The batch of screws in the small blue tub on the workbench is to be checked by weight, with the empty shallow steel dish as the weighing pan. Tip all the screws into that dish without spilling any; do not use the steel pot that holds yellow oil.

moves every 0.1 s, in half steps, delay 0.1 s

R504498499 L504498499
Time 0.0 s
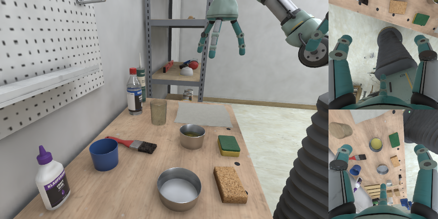C523 R546513400500600499554499416142t500418647i571541647m429541647e591451455 L583503321500600500447500585142t500582647i571459647m429459647e627460269

R504498501
R501498504499502502500
R496498513497504503500
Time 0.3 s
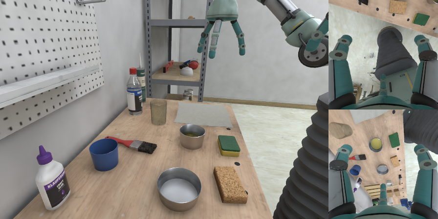C523 R546513400500600499554499416142t500418647i571541647m429541647e591451455 L583503321500600500447500584142t500582647i571459647m429459647e627460269

R491500524494506505500
R485504537494508505500
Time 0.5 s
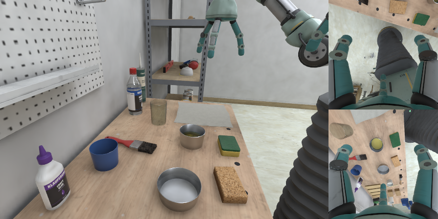C523 R545513402499600498553499415142t500418647i571541647m429541647e592452457 L583503321500600500447500584142t500582647i571459647m429459647e627460269

R478508548494512507500
R473512557491514508500
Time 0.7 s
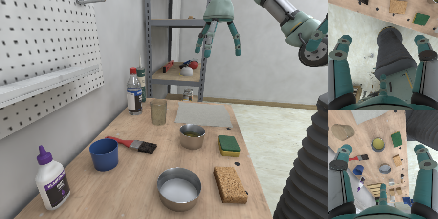C523 R543513405498600496551498414142t500418647i571541647m429541647e592453458 L583503321500600500447500584142t500582647i571459647m429459647e627460269

R471518562489516509500e507554552
R467528568487516509500e506566558
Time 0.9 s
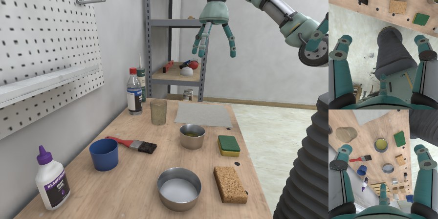C523 R540515411495600493546496411142t500418647i571541647m429541647e594458464 L583503322500600500447500584142t500582647i571459647m429459647e627460269

R467538569487516509500e502576557
R464550566487516509500e499582552
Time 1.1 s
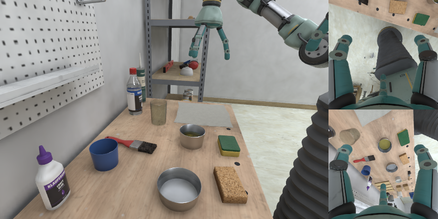C523 R537517416492599490543494410142t500418647i571541647m429541647e594462467 L583503322500600500447500584142t500582647i571459647m429459647e627460269

R461560560488516507500e494592548
R460570551488514507500e486600542
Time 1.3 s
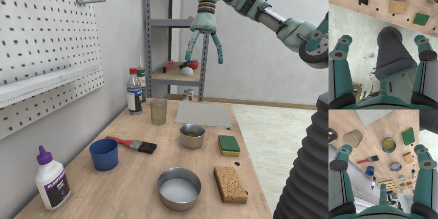C523 R534522421489598486539491408142t500418647i571541647m429541647e595469473 L583503322500600500447500585142t500582647i571459647m429459647e627460269

R457578539490510505500e478604533
R455586524490508505500e468606522
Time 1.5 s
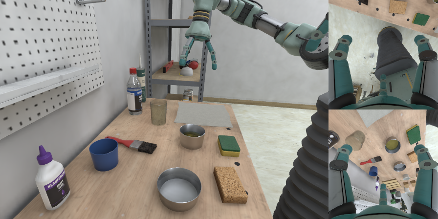C523 R530529426487598482535488407142t500418647i571541647m429541647e594477477 L583503322500600500447500584142t500582647i571459647m429459647e627460269

R453590505492504506500e459610511
R450590485494500507500e449608497
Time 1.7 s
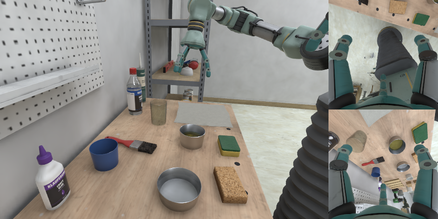C523 R524538428485597478533484407142t500418647i571541647m429541647e591491480 L583503322500600500446500584142t500582647i571459647m429459647e628460269

R448586466496496507500e440602484
R444580448498492508500e433592472
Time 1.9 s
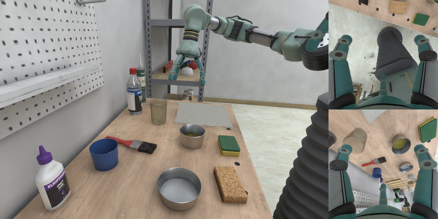C523 R521544426484596477534484407142t500418647i571541647m429541647e589496480 L583503322500600500447500584142t500582647i571459647m429459647e628460269

R443570431502488509500
R442558420505486512500e424572448 Le496500505
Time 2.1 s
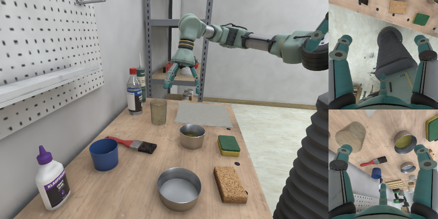C523 R514553420482595476537484409142t500418647i571541647m429541647e580507476 L583503322500600500447500584142t500582647i571459647m429459647e628460269

R443544410508484515500e420556441
R443526404509482517500e424538434
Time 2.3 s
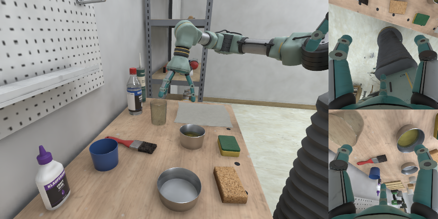C523 R510557415481595476541486410142t500418647i571541647m429541647e577511474 L583503321500600500446500584142t500582647i571459647m429459647e628460269

R445514398511480520500e422528425
R447500403513480520500e429512425
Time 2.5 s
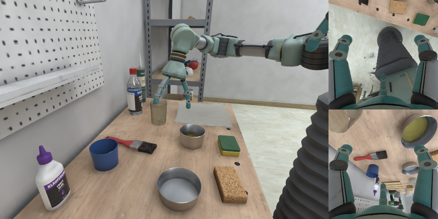C523 R503560404476595479548492413142t500418647i571541647m429541647e568515465 L583503321500600500447500584142t500582647i571459647m429459647e628460269

R453490407514482523500e436500427
R455478412516482524500e441490426
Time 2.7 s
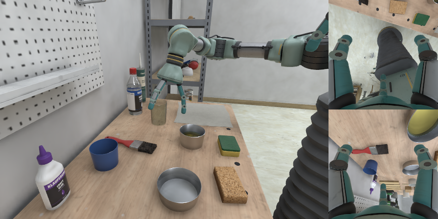C523 R500560398473594480552497415142t500418647i571541647m429541647e565516462 L583503321500600500447500584142t500582647i571459647m429459647e628460269

R461472420516484524500e449482433
R465468429514486523500e456480437
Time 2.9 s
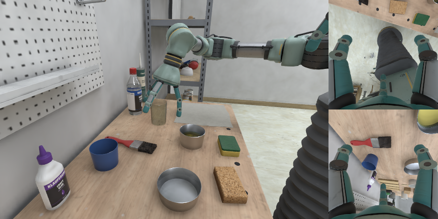C523 R494557389466593484557507418142t500418647i571541647m429541647e557514453 L583503321500600500446500584142t500582647i571459647m429459647e628460269

R470466439512488522500e464480446
R474466448511490520500e472478452 Le497500503
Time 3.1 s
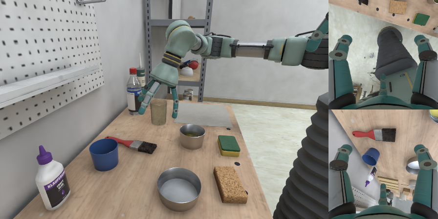C523 R492555384462591486559512420142t500418647i571541647m429541647e556513451 L583503321500600500447500584142t500582647i571459647m429459647e628460269

R481468459510492515500e478476460
R486472469509494513500
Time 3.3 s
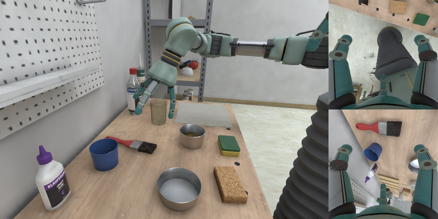C523 R489553380457589488561518423142t500418647i571541647m429541647e553511447 L583503321500600500447500584142t500582647i571459647m429459647e628460269

R492478477505496510500
hold
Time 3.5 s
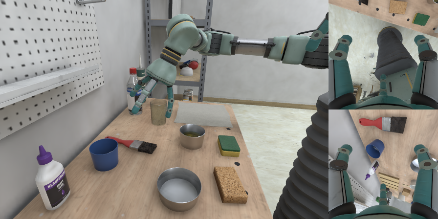C523 R488551377454588489561523424142t500418647i571541647m429541647e552509444 L583503321500600500447500585142t500582647i571459647m429459647e628460269

hold
hold
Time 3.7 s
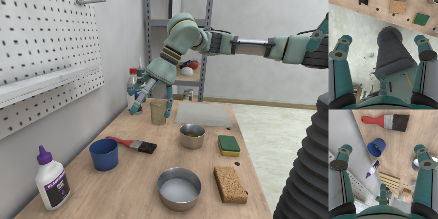C523 R487550376453587489561524425142t500418647i571541647m429541647e551509443 L583503322500600500447500584142t500582647i571459647m429459647e628460269

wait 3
R505494497
R507492498
